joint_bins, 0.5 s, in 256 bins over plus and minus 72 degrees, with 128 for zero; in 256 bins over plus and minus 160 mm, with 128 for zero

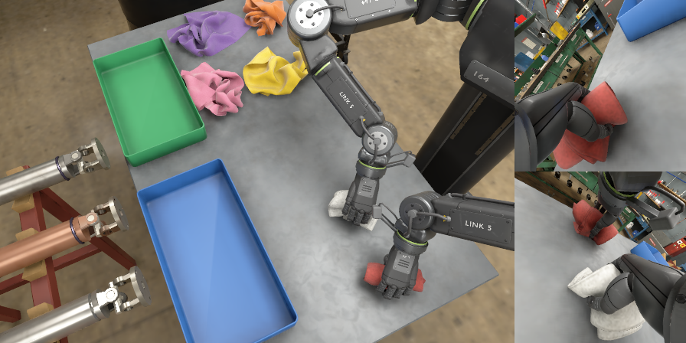R joints 83 43 -115 122 26 -52 79, 453 -78 836, 4 3 -100, 88 47 5, 23, tips 13 20 104, 17 55 105, 4 56 105, -11 52 103, -24 53 92. L joints 96 11 -127 95 53 -72 125, 547 53 836, 4 2 -100, -91 -42 -5, 23, tips 13 -21 104, 18 -56 105, 3 -56 105, -11 -51 103, -24 -53 92. Torso joints 707. Base. Camera 853 2 1679, -32 -36 -88, -70 71 -3

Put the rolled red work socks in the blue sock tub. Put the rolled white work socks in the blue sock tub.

132 131 130 132 131 126 127 71 128 127 128 128 128 128 128 128 128 128 127 127 128 128 128 132 130 129 133 128 126 127 63 127 129 128 128 129 128 128 128 128 128 129 128 128 129 128 128 128 128 128
